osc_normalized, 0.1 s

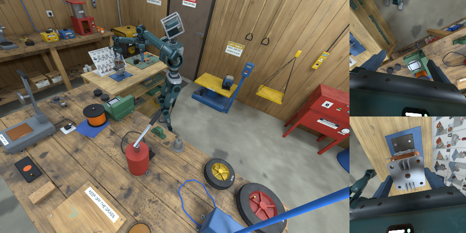R 618 -204 1099, 0 0 -100, 65 -76 0, 84. L 390 357 1351, 0 0 -100, 0 100 0, 110. Base. Camera 491 1623 1887, -26 -67 -69, -96 25 12

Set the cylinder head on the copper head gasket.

[0.004, 0.012, -0.006, 0.000, 0.000, 0.000, -0.32, 0.000, 0.000, 0.000, 0.000, 0.000, 0.000, -1.00, 0.000, 0.000, 0.000]
